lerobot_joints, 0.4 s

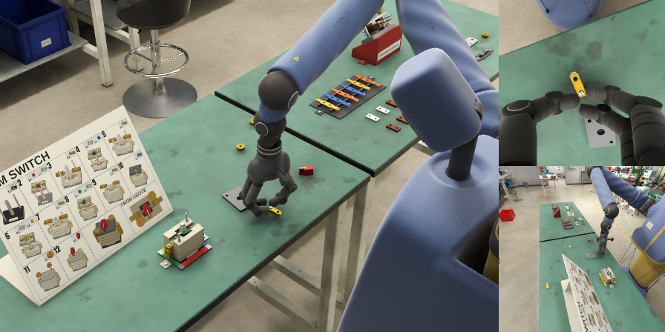R joints 119 24 -116 129 -64 13 120, 560 -44 22, 0 1 -100, 31 95 0, 2, tips 0 -14 158, 15 14 160, -15 6 158. Torso joints 559. Base. Camera -404 939 1236, 57 -54 -62, -69 -72 0
{"j1.pos": 119.2, "j2.pos": 24.4, "j3.pos": -115.7, "j4.pos": 129.2, "j5.pos": -63.5, "j6.pos": 12.6, "j7.pos": 119.6, "grip.pos": 1, "thumb_x.pos": 0.0, "thumb_y.pos": -14.0, "thumb_z.pos": 158.5, "index_x.pos": 15.2, "index_y.pos": 14.2, "index_z.pos": 160.4, "middle_x.pos": -15.2, "middle_y.pos": 6.2, "middle_z.pos": 157.6, "t1.pos": 558.8, "forward.pos": 0.0, "left.pos": 0.0, "turn_left.pos": 0.0}

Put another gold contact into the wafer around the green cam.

{"j1.pos": 125.3, "j2.pos": 18.0, "j3.pos": -111.1, "j4.pos": 124.8, "j5.pos": -63.7, "j6.pos": 20.2, "j7.pos": 102.0, "grip.pos": 0, "thumb_x.pos": 0.0, "thumb_y.pos": -11.0, "thumb_z.pos": 156.5, "index_x.pos": 15.2, "index_y.pos": 9.2, "index_z.pos": 158.4, "middle_x.pos": -15.2, "middle_y.pos": 8.2, "middle_z.pos": 158.6, "t1.pos": 559.7, "forward.pos": 0.0, "left.pos": 0.0, "turn_left.pos": 0.0}
